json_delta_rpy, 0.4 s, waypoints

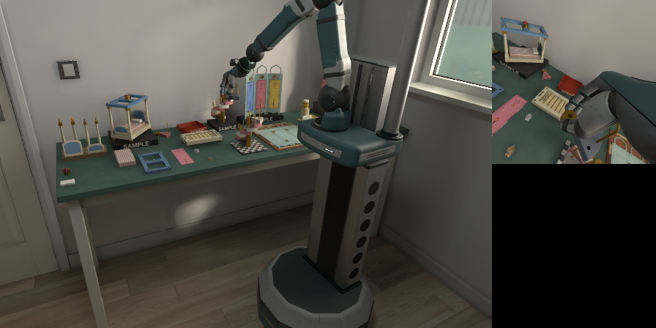R 266 -451 1080, 31 -1 -95, -2 -100 0, 17, tips 16 28 124, 22 59 126, 4 61 125. Base. Camera 963 861 1479, -47 -76 -45, -86 52 3

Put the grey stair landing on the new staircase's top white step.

{"arm": {"position": {"x": 0.2, "y": -0.1, "z": 0.2}, "grip": 0.02, "thumb": {"thumb_x": 2.1, "thumb_y": 24.0, "thumb_z": -8.0}, "index": {"index_x": -1.4, "index_y": -16.3, "index_z": -6.5}, "middle": {"middle_x": 0.3, "middle_y": -6.6, "middle_z": -2.8}}, "base": {"forward": -88.0, "left": -1.4, "turn_left": 1.8}}
